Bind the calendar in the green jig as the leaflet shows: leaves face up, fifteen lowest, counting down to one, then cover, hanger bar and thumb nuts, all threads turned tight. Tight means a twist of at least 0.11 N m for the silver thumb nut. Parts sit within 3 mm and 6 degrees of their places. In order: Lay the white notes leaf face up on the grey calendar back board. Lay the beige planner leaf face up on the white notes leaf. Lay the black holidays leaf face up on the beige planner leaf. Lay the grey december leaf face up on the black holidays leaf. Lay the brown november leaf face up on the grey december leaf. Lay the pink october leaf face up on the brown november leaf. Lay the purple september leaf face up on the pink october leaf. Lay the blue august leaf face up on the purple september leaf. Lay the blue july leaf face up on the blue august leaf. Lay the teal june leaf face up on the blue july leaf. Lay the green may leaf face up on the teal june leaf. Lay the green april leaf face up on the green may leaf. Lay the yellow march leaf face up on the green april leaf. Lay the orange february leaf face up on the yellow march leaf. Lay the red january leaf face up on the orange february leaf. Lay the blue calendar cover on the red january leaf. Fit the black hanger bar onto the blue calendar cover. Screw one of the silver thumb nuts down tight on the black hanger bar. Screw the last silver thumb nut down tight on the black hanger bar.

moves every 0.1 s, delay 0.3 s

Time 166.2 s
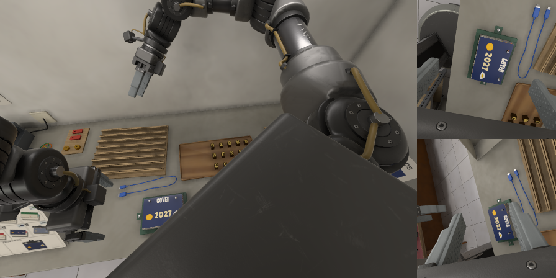C557 R451593350454569444497562578054e547541373 L434609268501600501485499599110e388504242 E456556

R555525509507499495500 L487497491
R556525510507500494500
R556525510506500495500
R555525510506499495500e536502489
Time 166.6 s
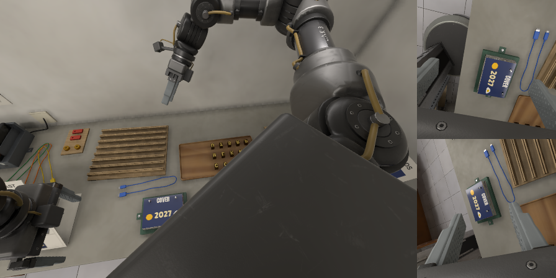C557 R472603353460577450501554584054e564543371 L422607259500600500486500599110e380503230 E456556

R555526509507499494500
R554524508507499494500
R554524508507500494500
R554525509507500494500 L500500499
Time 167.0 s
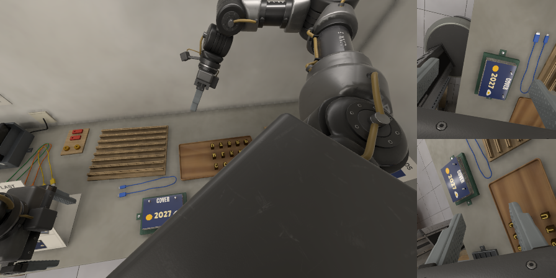C557 R494613357466584457504547588054e578544366 L421606259500600500486500599110e379502229 E456556

R555525510507500494500
R555525509506499495500
R555525509506499495500
R555525509507500494500
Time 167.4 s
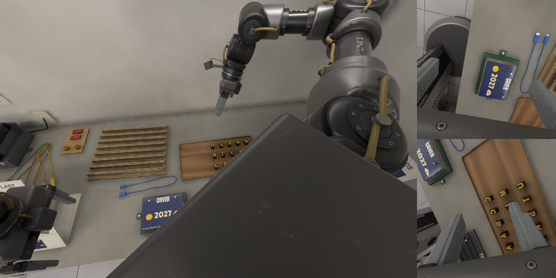C557 R515622360472590466507537592054e592547361 L421606259500600500486500599110e380502229 E456556

R555524509507500494500
R554524509507500494500
R555524509507500494500
R555525509507500494500
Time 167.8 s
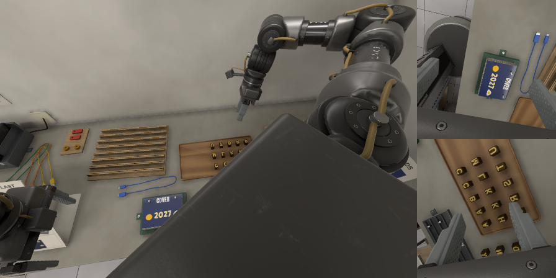C557 R537632364479594474509529595054e604550352 L421606259500600500486500599110e380502229 E456556

R555524509507499495500
R554524510507499495500
R555524510507500495500
R555524509507500494500e516503480 Le500500501
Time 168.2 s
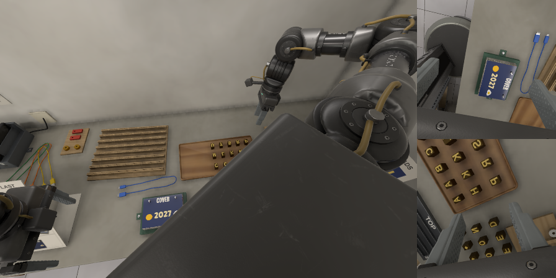C557 R558642368486597482510519598054e613551344 L421606259500600500486500599110e379502229 E456556

R555523509507500494500e515504481
R554524510507500495500
R551530509507500495500
R544534508506500495500
